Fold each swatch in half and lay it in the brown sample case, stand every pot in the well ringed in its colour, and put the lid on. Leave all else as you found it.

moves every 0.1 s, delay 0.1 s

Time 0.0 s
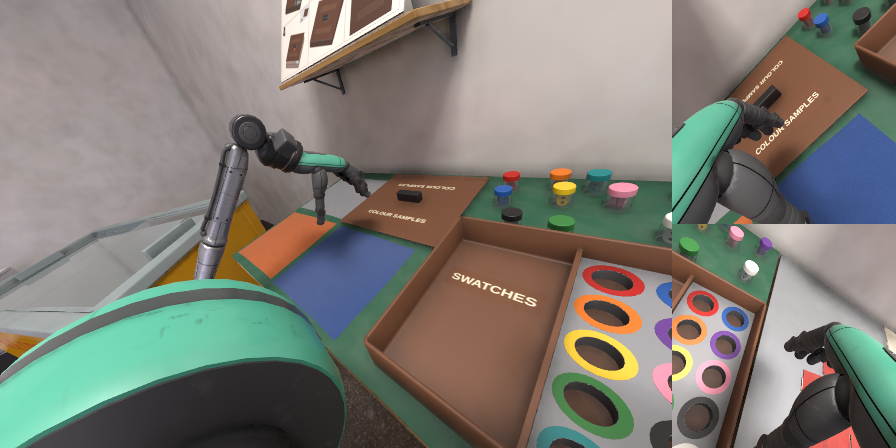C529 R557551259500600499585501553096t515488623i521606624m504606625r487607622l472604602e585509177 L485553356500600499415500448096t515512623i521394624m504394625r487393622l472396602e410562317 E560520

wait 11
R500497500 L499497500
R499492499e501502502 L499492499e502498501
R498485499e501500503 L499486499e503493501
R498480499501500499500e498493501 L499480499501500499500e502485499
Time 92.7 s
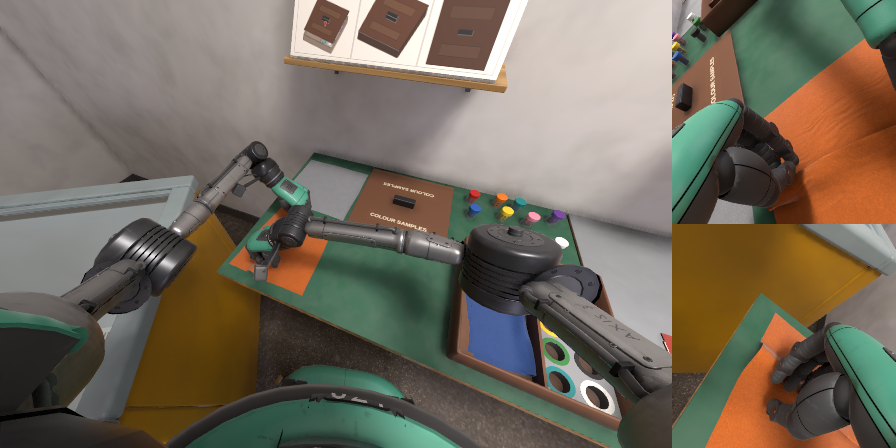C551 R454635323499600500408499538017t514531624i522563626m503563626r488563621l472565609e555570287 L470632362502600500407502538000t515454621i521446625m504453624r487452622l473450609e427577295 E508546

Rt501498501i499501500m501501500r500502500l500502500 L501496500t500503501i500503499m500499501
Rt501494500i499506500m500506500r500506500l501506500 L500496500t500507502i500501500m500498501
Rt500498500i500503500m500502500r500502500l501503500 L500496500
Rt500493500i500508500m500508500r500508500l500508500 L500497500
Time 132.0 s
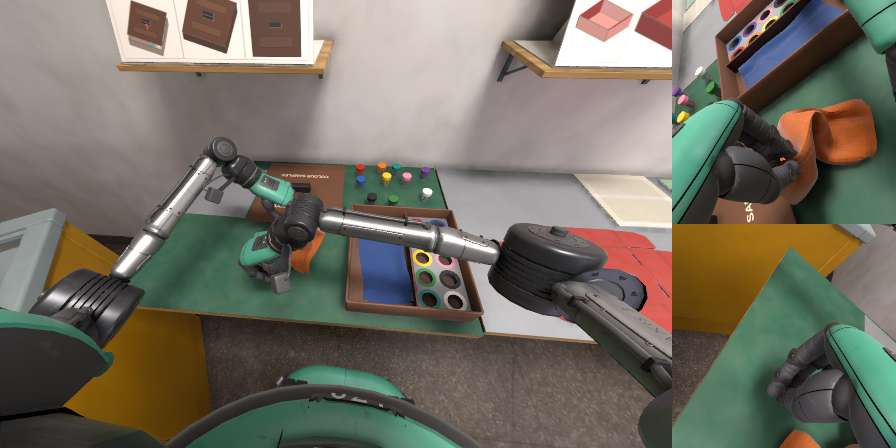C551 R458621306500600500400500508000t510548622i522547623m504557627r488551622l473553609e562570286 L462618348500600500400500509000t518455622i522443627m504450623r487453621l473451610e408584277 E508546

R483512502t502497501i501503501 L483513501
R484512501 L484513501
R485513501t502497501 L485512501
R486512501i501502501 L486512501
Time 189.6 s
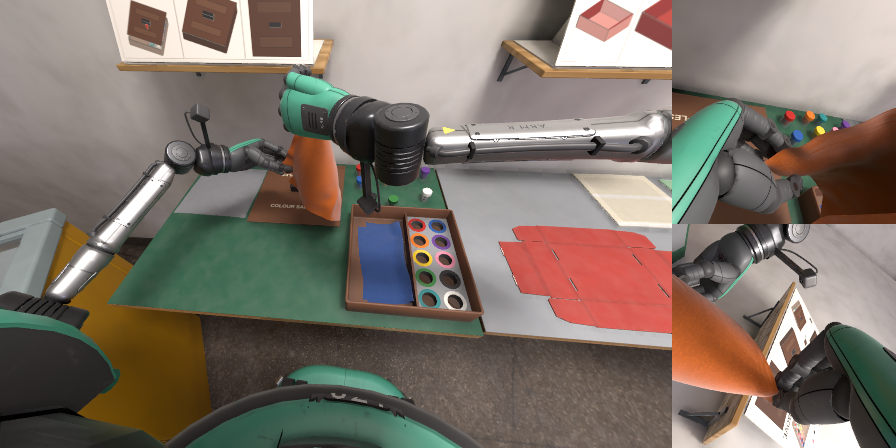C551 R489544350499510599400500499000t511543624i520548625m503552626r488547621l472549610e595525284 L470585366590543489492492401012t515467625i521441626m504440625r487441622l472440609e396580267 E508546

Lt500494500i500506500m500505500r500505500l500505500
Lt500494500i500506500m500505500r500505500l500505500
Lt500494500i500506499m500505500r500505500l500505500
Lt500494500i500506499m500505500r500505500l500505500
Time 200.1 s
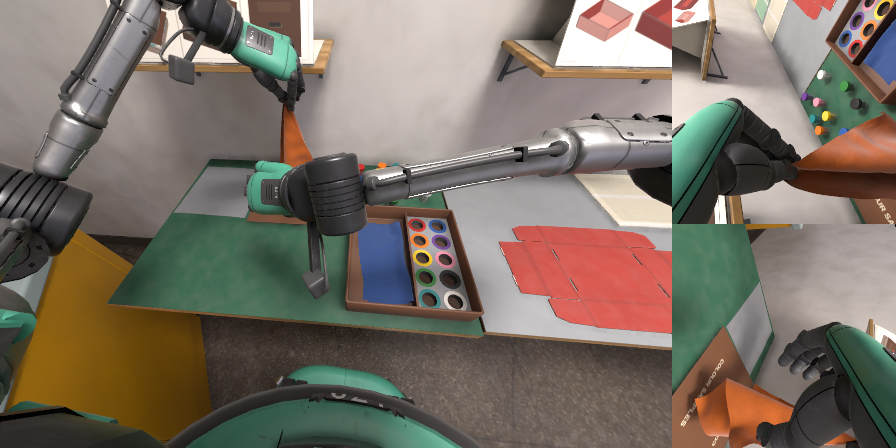C551 R476577324506570571400500508059t515509624i521584625m504584626r487585622l472587609e581527291 L476551370505586550400500509000t514455625i523449626m504451626r487453622l472451609e404552296 E508546

hold
hold
hold
hold
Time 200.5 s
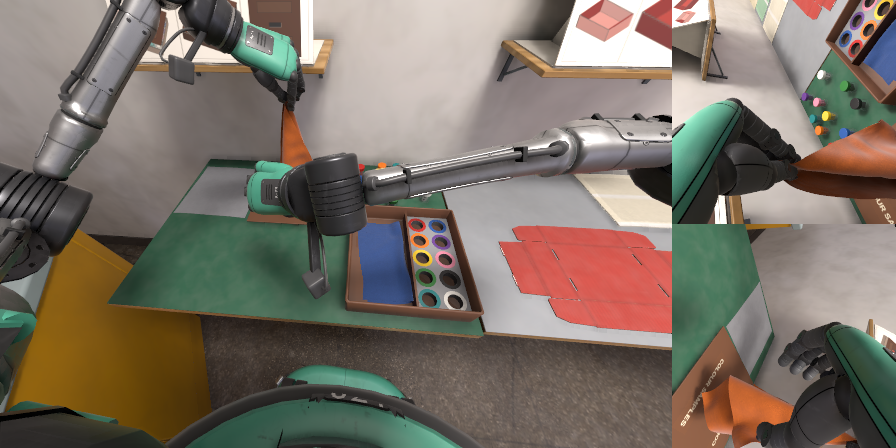C551 R476577324506570571400500508059t515509624i521584625m504584626r487585622l472587609e581527291 L476551370505586550400500509000t514455625i523449626m504451626r487453622l472451609e404552296 E508546

hold
hold
hold
hold
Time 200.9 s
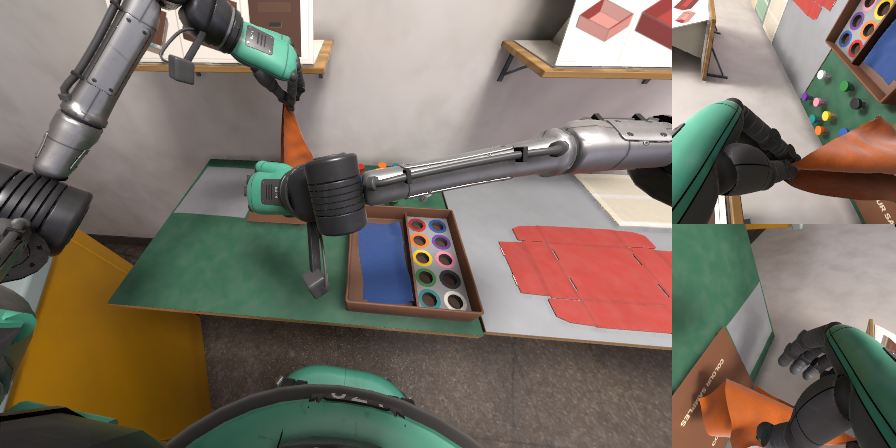C551 R476577324506570571400500508059t515509624i521584625m504584626r487585622l472587609e581527291 L476551370505586550400500509000t514455625i523449626m504451626r487453622l472451609e404552296 E508546

hold
hold
hold
hold
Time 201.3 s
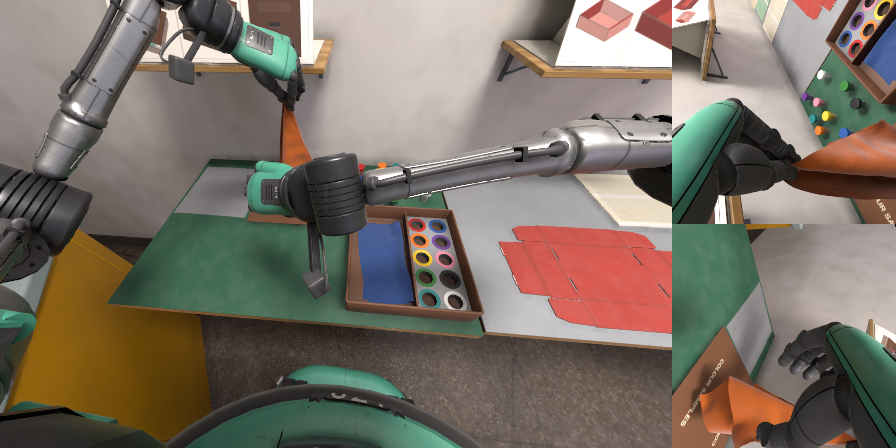C551 R476577324506570571400500508059t515509624i521584625m504584626r487585622l472587609e581527291 L476551370505586550400500509000t514455625i523449626m504451626r487453622l472451609e404552296 E508546

hold
hold
hold
hold
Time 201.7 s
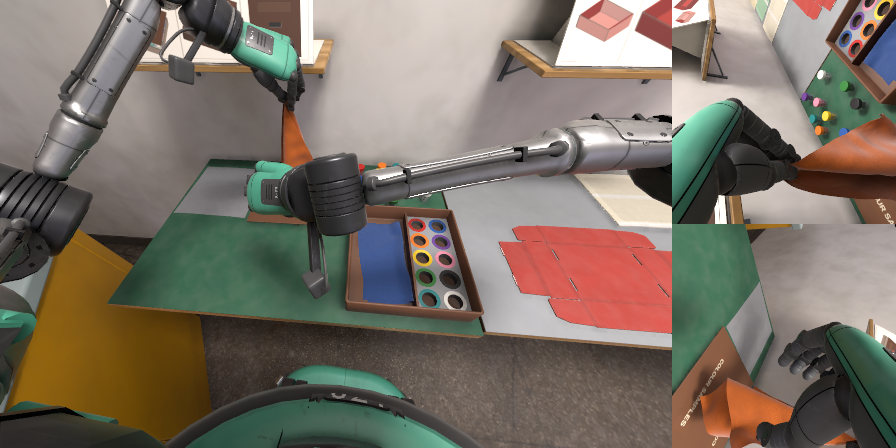C551 R476577324506570571400500508059t515509624i521584625m504584626r487585622l472587609e581527291 L476551370505586550400500509000t514455625i523449626m504451626r487453622l472451609e404552296 E508546

hold
hold
hold
hold
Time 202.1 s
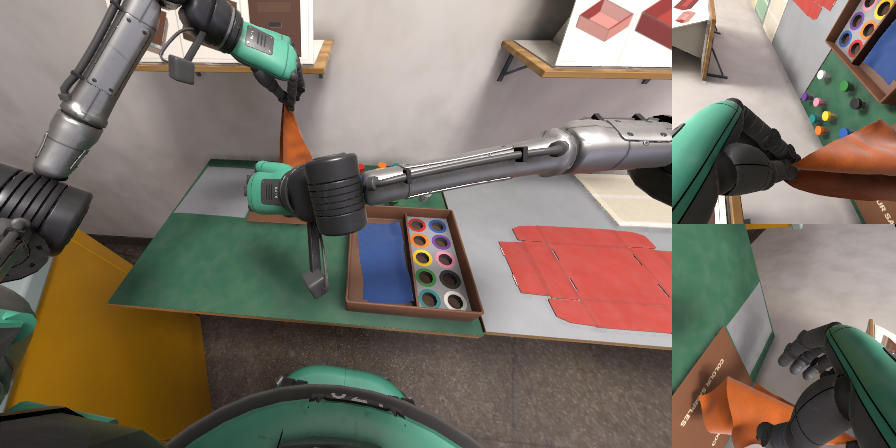C551 R476577324506570571400500508059t515509624i521584625m504584626r487585622l472587609e581527291 L476551370505586550400500509000t514455625i523449626m504451626r487453622l472451609e404552296 E508546

hold
hold
hold
hold
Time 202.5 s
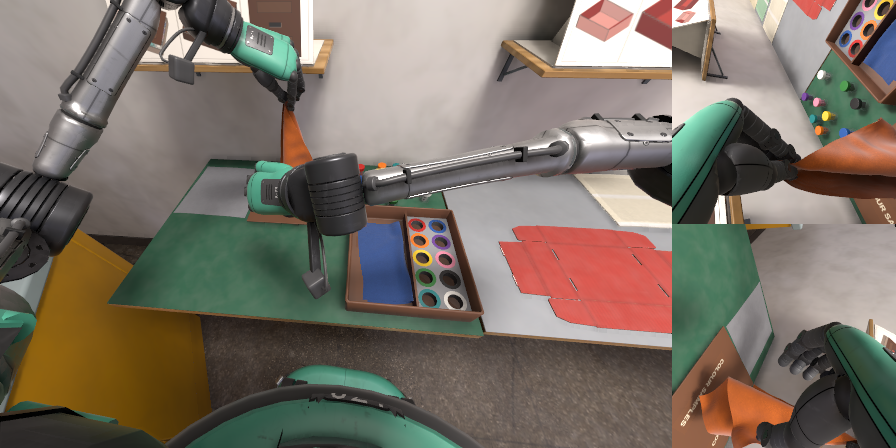C551 R476577324506570571400500508059t515509624i521584625m504584626r487585622l472587609e581527291 L476551370505586550400500509000t514455625i523449626m504451626r487453622l472451609e404552296 E508546

hold
hold
hold
hold
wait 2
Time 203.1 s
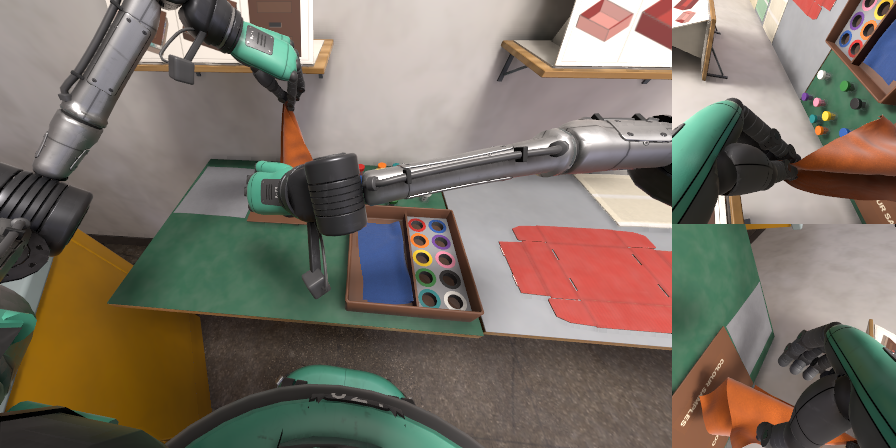C551 R476577324506570571400500508059t515509624i521584625m504584626r487585622l472587609e581527291 L476551370505586550400500509000t514455625i523449626m504451626r487453622l472451609e404552296 E508546

hold
hold
hold
hold
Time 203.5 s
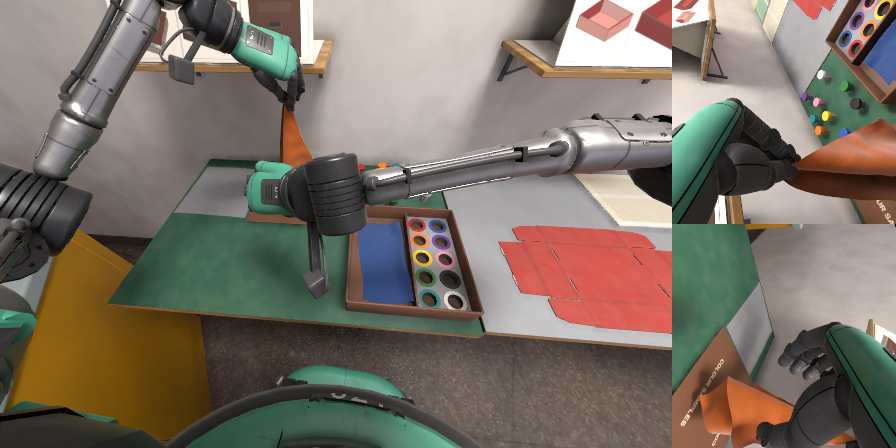C551 R476577324506570571400500508059t515509624i521584625m504584626r487585622l472587609e581527291 L476551370505586550400500509000t514455625i523449626m504451626r487453622l472451609e404552296 E508546

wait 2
R501500500500499500500i500501500m500501500 L500500498500503501500
R502501501500497500500t500499500r500501500l500501500 L500500497500506502500
R502502503500496500500 L500499496500508502500
R502502503500495500500t500499500i500501500m500501500r500502500l500501500 L499499496501510502500
R502502503500494500500t500499500 L499500495501511502500
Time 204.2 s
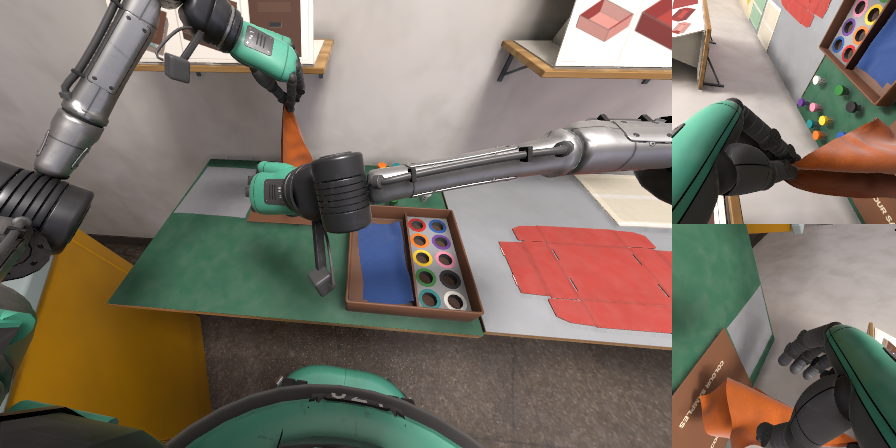C551 R477577325503570571400500504061t515509624i521585625m504585625r487585622l472588609e583527290 L476551369507587550402498517000t514455625i523449626m504451626r487453622l472451609e405551297 E508546

R503503504500494501500t500499500i500501500m500501500l500501500 L499500494501512503500
R503503504500493500500t500499500m500501500 L499499494500513503500
R503504504500493500500t500499500i500501500m500501500 L499499494500514503500
R503503505501492500500t500499500m500501500 L499500493501515503500
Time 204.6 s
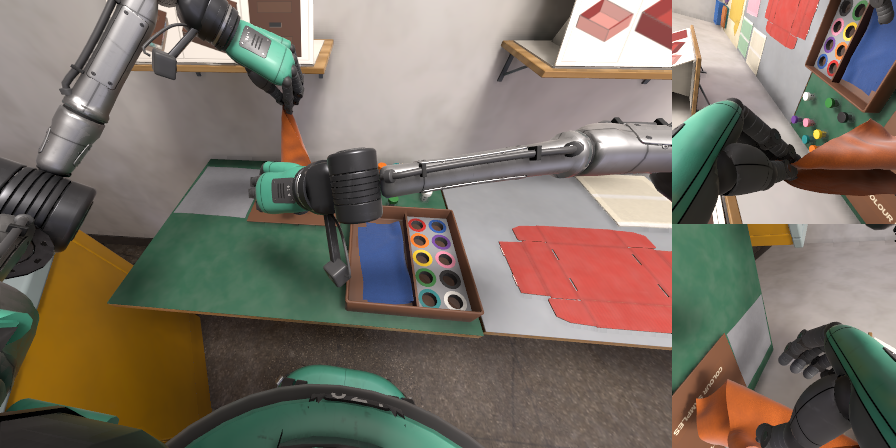C551 R477578326497570571400500496063t515508624i521586625m504586625r487587622l472589609e585527289 L475551367512586549405494532000t514455625i523449626m504451626r487453622l472451609e406551298 E508546

R503504505500492500500t500498500i500502500m500501500r500501500l500501500 L499500493501516503500
R504503505500492500500 L499499493501515503500
R503503504500493500500m500501500r500502500 L499500493501515503500
R503504504500493500500 L499500493501515503500
